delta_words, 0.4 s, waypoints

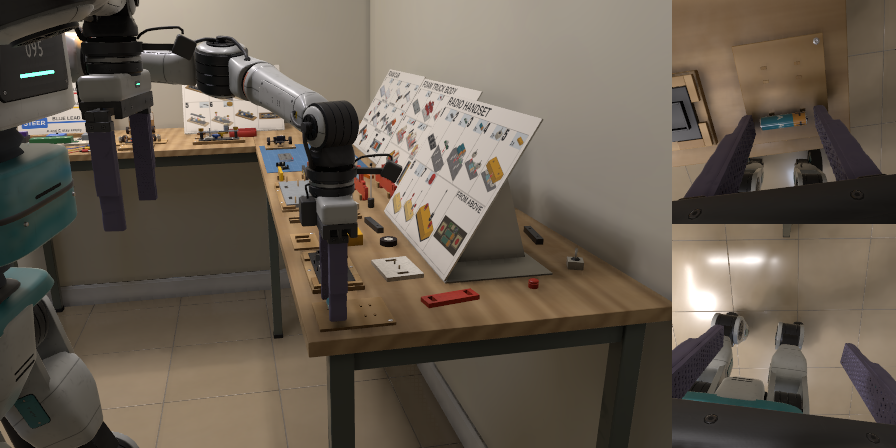R -266 208 758, 0 100 0, 1 0 -100, 128. L -10 378 821, 0 100 0, 17 0 -98, 64. Base. Camera 401, -1 30 95, 100 2 0

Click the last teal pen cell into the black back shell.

L right 0 tipaway 0 close 19
